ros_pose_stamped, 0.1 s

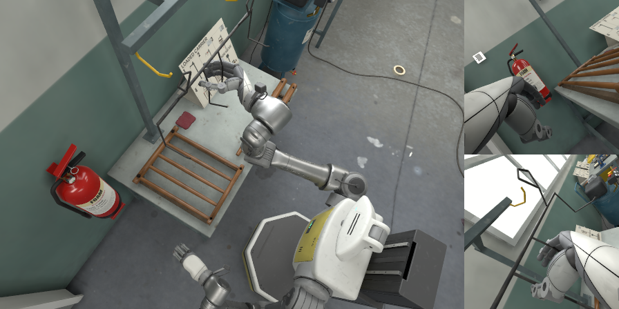R 692 -117 749, 93 35 -11, 33 -93 -16, 43, tips 13 15 132, 25 77 133, 8 71 134, -10 77 129. L 534 299 103, 56 -10 -82, -81 14 -57, 46, tips 13 -20 134, 25 -82 135, 7 -82 135, -11 -82 131. Base. Camera 418 316 1373, 13 -38 -92, -86 -50 9
right_pose: {position: {x: 0.6921, y: -0.1171, z: 0.7490}, orientation: {x: -0.743, y: -0.073, z: -0.643, w: 0.171}}
right_gripper: {position: 0.0427}
right_thumb: {thumb_x: 0.0129, thumb_y: 0.0150, thumb_z: 0.1324}
right_index: {index_x: 0.0253, index_y: 0.0770, index_z: 0.1333}
right_middle: {middle_x: 0.0078, middle_y: 0.0709, middle_z: 0.1335}
right_ring: {ring_x: -0.0103, ring_y: 0.0765, ring_z: 0.1294}
left_pose: {position: {x: 0.5337, y: 0.2989, z: 0.1032}, orientation: {x: -0.613, y: 0.731, z: -0.231, w: 0.191}}
left_gripper: {position: 0.0457}
left_thumb: {thumb_x: 0.0135, thumb_y: -0.0197, thumb_z: 0.1342}
left_index: {index_x: 0.0246, index_y: -0.0817, index_z: 0.1351}
left_middle: {middle_x: 0.0065, middle_y: -0.0815, middle_z: 0.1349}
left_ring: {ring_x: -0.0112, ring_y: -0.0823, ring_z: 0.1313}
base: {forward: 0.0000, left: 0.0000, turn_left: 0.000}

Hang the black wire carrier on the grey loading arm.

right_pose: {position: {x: 0.6984, y: -0.1176, z: 0.7492}, orientation: {x: -0.743, y: -0.073, z: -0.643, w: 0.170}}
right_gripper: {position: 0.0282}
right_thumb: {thumb_x: 0.0008, thumb_y: 0.0528, thumb_z: 0.1226}
right_index: {index_x: 0.0241, index_y: 0.0641, index_z: 0.1314}
right_middle: {middle_x: 0.0078, middle_y: 0.0704, middle_z: 0.1335}
right_ring: {ring_x: -0.0104, ring_y: 0.0727, ring_z: 0.1297}
left_pose: {position: {x: 0.5337, y: 0.2990, z: 0.1032}, orientation: {x: -0.613, y: 0.731, z: -0.232, w: 0.192}}
left_gripper: {position: 0.0453}
left_thumb: {thumb_x: 0.0134, thumb_y: -0.0197, thumb_z: 0.1342}
left_ring: {ring_x: -0.0112, ring_y: -0.0822, ring_z: 0.1312}
base: {forward: 0.0000, left: 0.0001, turn_left: 0.000}
